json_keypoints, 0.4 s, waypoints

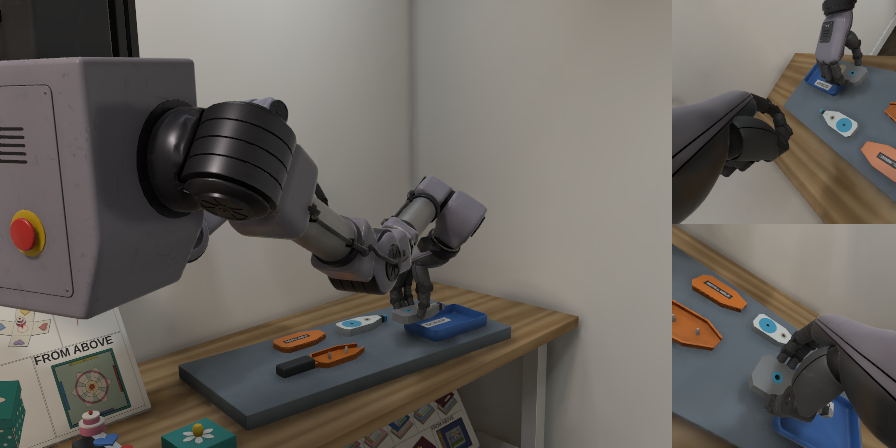R 669 -175 96, -8 4 -100, 45 89 0, 42, tips 15 18 124, 23 74 126, 5 74 125, -13 73 122, -33 69 110. L 664 69 262, 5 13 -99, -73 69 5, 0, tips 33 -78 94, 26 -110 121, 5 -40 64, -11 -38 59, -27 -36 54. Base. Camera -574 -637 543, 88 44 -21, 44 -90 -3
{"right": {"points": [678.6, -179.4, 215.1, 655.2, -202.1, 95.5, 683.0, -147.1, 95.6], "thumb": [15.4, 17.6, 124.2], "index": [22.9, 74.3, 125.7], "middle": [5.0, 74.1, 125.4], "ring": [-13.1, 73.4, 121.8], "little": [-32.6, 68.7, 109.5]}, "left": {"points": [658.1, 53.6, 380.4, 656.7, 75.6, 262.1, 671.2, 61.9, 261.0], "thumb": [32.6, -78.0, 94.3], "index": [26.4, -109.6, 121.4], "middle": [5.0, -40.4, 63.9], "ring": [-11.2, -37.6, 58.7], "little": [-26.8, -36.2, 54.4]}, "base": [0.0, 0.0, 0.000]}

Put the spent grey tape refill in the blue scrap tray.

{"right": {"points": [678.7, -179.6, 215.1, 658.6, -195.8, 95.6, 679.8, -153.6, 95.6], "thumb": [16.4, 40.3, 119.3], "index": [22.0, 61.6, 123.4], "middle": [5.0, 67.5, 124.3], "ring": [-13.1, 69.4, 121.0], "little": [-32.4, 69.3, 109.5]}, "left": {"points": [658.3, 53.4, 380.5, 656.8, 75.4, 262.1, 671.3, 61.7, 261.1], "thumb": [33.0, -78.2, 94.8], "index": [26.0, -109.8, 121.4], "middle": [5.0, -40.6, 64.3], "ring": [-10.8, -37.7, 58.6], "little": [-27.0, -36.1, 54.3]}, "base": [69.3, -29.1, -0.001]}
